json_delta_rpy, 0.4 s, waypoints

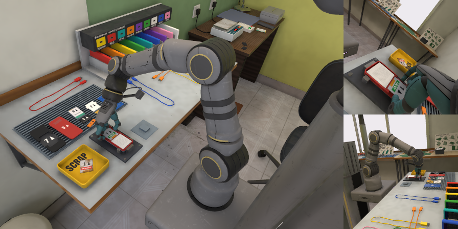R 407 82 22, -15 0 -99, 0 100 0, 25, tips 14 13 91, 14 64 92, 5 38 54. Base. Camera 10 416 586, 35 -65 -67, -82 -56 11

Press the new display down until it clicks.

{"arm": {"position": {"x": -0.1, "y": -10.8, "z": 6.2}, "rotation": {"roll": -0.2, "pitch": -2.8, "yaw": 0.0}, "grip": 0.30, "thumb": {"thumb_x": 0.0, "thumb_y": 0.8, "thumb_z": -1.0}, "index": {"index_x": 0.0, "index_y": 0.0, "index_z": -1.0}, "middle": {"middle_x": 0.0, "middle_y": -0.6, "middle_z": 7.3}}, "base": {"forward": -0.1, "left": 0.0, "turn_left": 0.0}}
